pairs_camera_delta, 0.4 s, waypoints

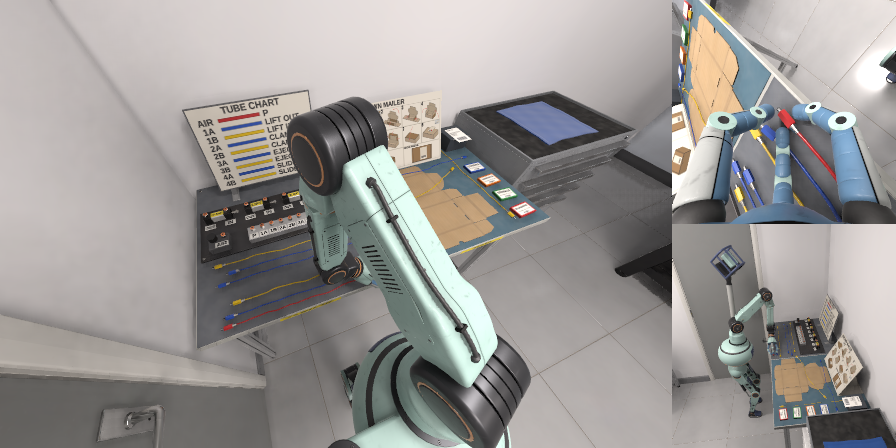R 160 153 749, 69 19 70, -62 64 45, 25, tips 0 -21 147, 18 9 146, -19 9 146. Base. Head -20 53. Camera 709, 0 -60 -80

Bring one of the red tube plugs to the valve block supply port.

position x=+0 y=+2 z=+2 rotation rx=+0.0 ry=+0.1 rz=-0.1 grip=-25 thumb thumb_x=+0 thumb_y=+28 thumb_z=-14 index index_x=-31 index_y=-17 index_z=-21 middle middle_x=+32 middle_y=-16 middle_z=-22
